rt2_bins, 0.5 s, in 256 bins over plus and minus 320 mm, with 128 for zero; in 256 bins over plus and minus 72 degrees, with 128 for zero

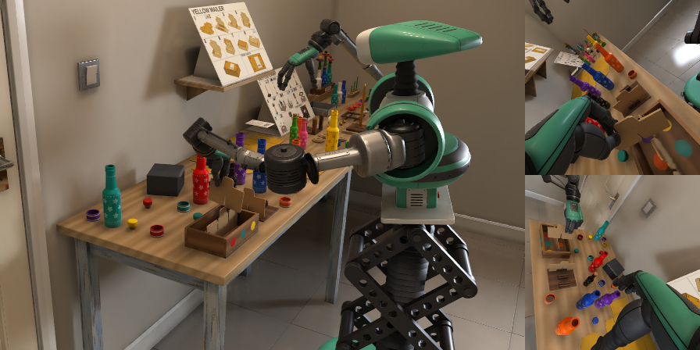R 385 -353 387, -1 0 -100, 88 48 -1, 96, tips 15 -12 123, 21 106 124, 4 106 125, -13 107 122, -28 104 102. L 550 42 166, 7 -11 -99, 27 96 -9, 0, tips 15 -40 123, 24 -51 126, 7 -52 124, -10 -43 56, -22 -41 51. Base. Camera 122 1591 822, 18 -91 -36, -98 -21 5

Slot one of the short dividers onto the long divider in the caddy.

0 128 128 128 128 128 128 0 128 128 128 128 128 128 128 128 128 128 128 128 128 128 128 125 129 116 128 132 135 255 128 128 128 128 128 128 128 128 128 128 128 128 128 128 128 128 128 128
